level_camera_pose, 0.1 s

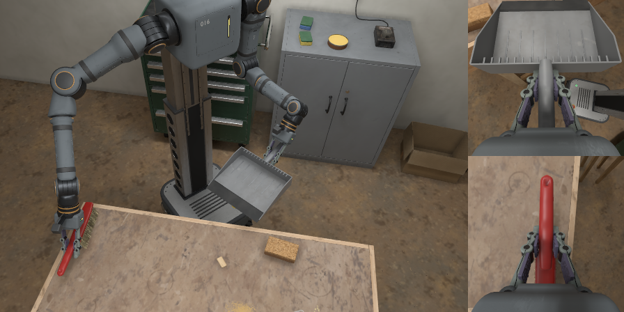R -503 1218 607, -4 85 -53, -100 0 9, 20. L 168 1208 994, -44 71 -55, -77 1 63, 20. Camera 1299, 2 76 64, 100 -3 0
R374805402496585447400500509020 L542802499456571445423501563020

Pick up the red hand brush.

R377804401496585447400500509000 L542801497455571445423501564000
